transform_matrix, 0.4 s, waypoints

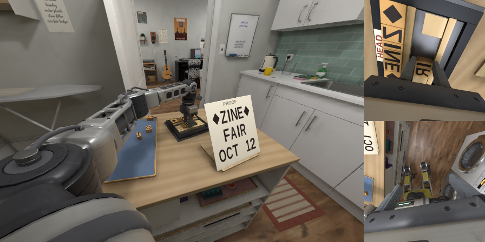R 300 -163 430, 0 0 -100, 0 -100 0, 110. L 541 453 39, 0 0 -100, -30 -95 0, 39. Base. Head 45 32. Camera 103 63 413, 60 60 -52, 71 -71 0
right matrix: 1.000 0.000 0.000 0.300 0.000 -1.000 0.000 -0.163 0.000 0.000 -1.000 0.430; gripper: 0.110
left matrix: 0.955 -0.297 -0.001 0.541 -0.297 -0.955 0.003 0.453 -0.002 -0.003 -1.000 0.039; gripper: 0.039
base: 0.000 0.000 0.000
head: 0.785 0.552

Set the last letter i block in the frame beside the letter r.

left matrix: 0.955 -0.298 0.000 0.542 -0.298 -0.955 0.003 0.452 -0.001 -0.003 -1.000 0.038; gripper: 0.054
